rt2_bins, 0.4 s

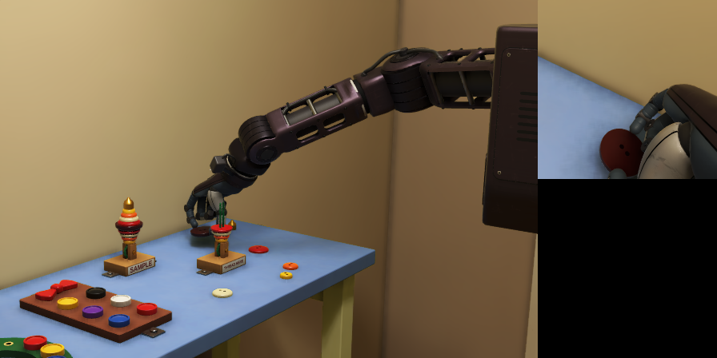R 670 -139 24, 5 18 -98, 97 -25 0, 24, tips 13 14 91, 14 64 92, 5 37 57, -9 33 51, -18 33 47. Camera -170 938 424, 54 -82 -22, -83 -55 2

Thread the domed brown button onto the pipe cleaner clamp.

0 102 148 177 128 128 185 227 129 129 127 128 127 128 128 128 125 128 129 126 129 129 126
